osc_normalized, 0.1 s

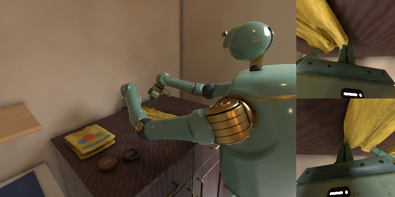R 706 -45 46, 39 35 -85, -61 79 5, 3. L 704 87 46, 39 -35 -85, 61 79 -5, 3. Base. Camera -73 672 487, 69 -64 -35, -70 -72 -6

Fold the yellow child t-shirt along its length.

[0.000, 0.000, 0.000, 0.000, 0.000, 0.000, 0.97, 0.000, 0.000, 0.000, 0.000, 0.000, 0.000, 0.97, 0.000, 0.000, 0.000]
